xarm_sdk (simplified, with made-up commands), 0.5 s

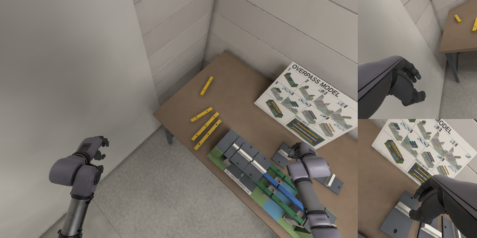R 362 -590 79, 1 0 -100, 76 -65 0, 30, tips 15 24 124, 22 69 125, 5 70 125, -11 40 66, -27 38 59. L 350 331 208, -1 0 -100, -100 0 1, 32, tips 15 -23 124, 23 -70 125, 5 -70 125, -11 -40 66, -27 -37 59. Base. Head 0 69. Camera 216 0 935, 36 0 -93, 0 -100 0
right.set_servo_cartesian([361.5, -590.1, 78.7, 179.9, -0.4, 49.5])
right.set_gripper_position(269)
right.move_thumb(15.4, 24.3, 124.2)
right.move_index(22.5, 69.5, 125.5)
right.move_middle(5.0, 69.9, 125.3)
right.move_ring(-11.3, 40.1, 65.9)
right.move_little(-27.0, 37.6, 59.4)
left.set_servo_cartesian([350.4, 330.8, 207.7, 179.7, -0.1, -90.2])
left.set_gripper_position(284)
left.move_thumb(15.2, -23.1, 123.9)
left.move_index(22.6, -70.3, 125.0)
left.move_middle(5.0, -70.0, 124.8)
left.move_ring(-11.3, -39.8, 65.5)
left.move_little(-27.0, -37.4, 59.3)
base.move(0.0, 0.0, 0.0)
head.move(-0.1, 68.8)

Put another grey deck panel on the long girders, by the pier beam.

right.set_servo_cartesian([361.7, -589.6, 61.7, 180.0, 0.1, 49.5])
right.move_thumb(15.3, 24.3, 124.2)
right.move_index(22.5, 70.1, 124.7)
right.move_middle(5.0, 69.7, 124.6)
right.move_ring(-11.6, 40.3, 65.1)
right.move_little(-27.3, 37.4, 59.0)
left.set_servo_cartesian([350.4, 330.6, 207.6, 179.6, -0.2, -90.2])
left.set_gripper_position(288)
left.move_thumb(15.1, -22.4, 123.9)
left.move_index(22.6, -70.4, 124.9)
left.move_ring(-11.5, -39.8, 65.6)
left.move_little(-27.4, -38.0, 59.5)
head.move(-0.2, 68.8)
